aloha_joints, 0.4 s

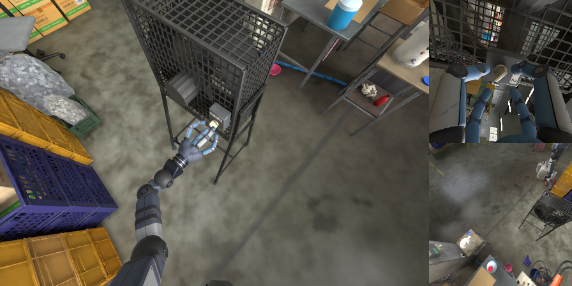R joints -64 10 64 61 8 44, 439 267 1021, 100 8 1, 4 -50 86, 57, tips 0 -37 146, 36 0 146, 0 37 146, -37 0 146. Torso joints 516. Base. Head 44 69. Camera 240 39 1659, 26 25 -93, 70 -71 0
[-1.122, 0.177, 1.116, 1.058, 0.145, 0.767, 0.38, 0.000, -0.037, 0.146, 0.036, 0.000, 0.146, 0.000, 0.037, 0.146, -0.037, 0.000, 0.146, 0.516, 0.000, 0.000, 0.000, 0.776, 1.200]

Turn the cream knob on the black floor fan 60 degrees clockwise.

[-1.050, 0.220, 1.058, 0.986, 0.168, 0.770, 0.30, 0.000, -0.030, 0.146, 0.029, 0.000, 0.146, 0.000, 0.031, 0.146, -0.031, 0.000, 0.146, 0.516, 0.000, 0.000, 0.000, 0.776, 1.200]
